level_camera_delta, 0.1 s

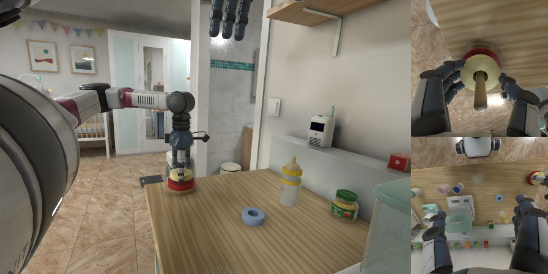R 59 -106 279, 0 100 0, -37 0 93, 126, tips 0 -75 145, 23 74 147, 0 74 147, -23 74 147. L -76 261 637, 0 100 0, 11 0 -99, 67, tips 0 44 145, 23 -33 146, 0 -40 147, -23 -34 146. Camera 324, 1 21 98, 100 -3 0

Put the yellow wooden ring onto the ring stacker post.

R500500500 L500511499500500499485t500465491i500519495m500526495r500517496
